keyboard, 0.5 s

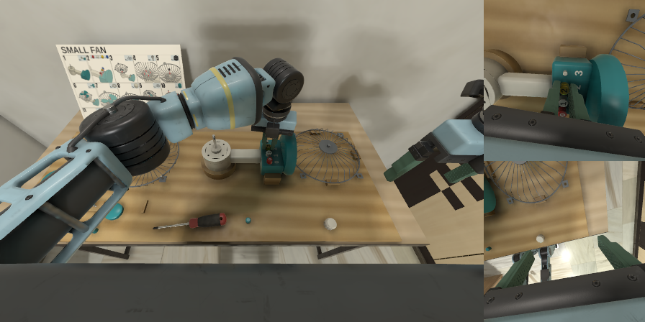R 351 289 171, 0 100 1, 100 0 -3, 110. L 83 410 351, -1 100 -1, 98 0 -17, 16. Base. Head 0 55. Camera 514, 0 82 58, 100 0 0

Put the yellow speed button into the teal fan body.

L> r2 x15
